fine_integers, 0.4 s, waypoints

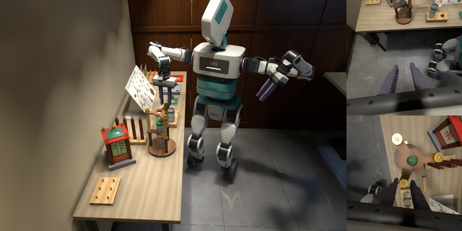R 541 -159 305, 0 0 -100, 11 -99 0, 36. L 361 349 367, 25 -43 -87, -86 -50 0, 36. Base. Camera 1631 458 1060, -73 -38 -56, -45 89 -3
54116,-15874,30541,31345,1759,10,3644,36105,34942,36741,24362,-14044,6520,3592,0,0,0

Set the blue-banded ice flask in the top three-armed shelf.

53246,-16235,32577,31282,3168,389,7644,36082,34958,36753,24360,-14044,6525,3592,-25,1,-4
